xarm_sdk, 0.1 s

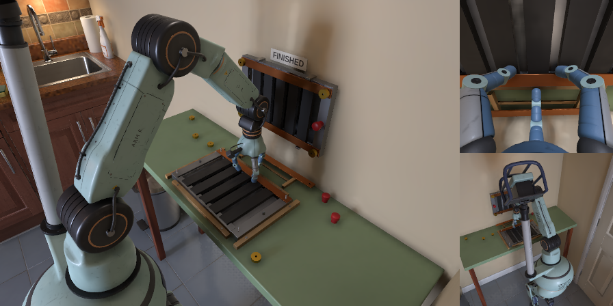R 465 51 38, 3 2 -100, 50 87 3, 58, tips 0 -45 146, 38 21 147, -20 11 149. Base. Camera -67 -503 677, 50 63 -59, 78 -63 -2
arm.set_servo_cartesian([464.6, 51.4, 38.0, 178.5, 0.9, 150.1])
arm.set_gripper_position(349)
arm.move_thumb(0.0, -45.4, 145.9)
arm.move_index(37.6, 21.3, 146.7)
arm.move_middle(-20.0, 11.4, 148.6)
base.move(0.0, 0.0, 0.0)

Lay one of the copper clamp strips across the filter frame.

arm.set_servo_cartesian([464.6, 51.4, 37.9, 178.5, 0.9, 150.1])
arm.set_gripper_position(372)
arm.move_thumb(0.0, -44.1, 145.9)
arm.move_index(40.0, 23.8, 146.8)
arm.move_middle(-24.0, 13.4, 149.6)
base.move(0.1, 0.0, 0.0)
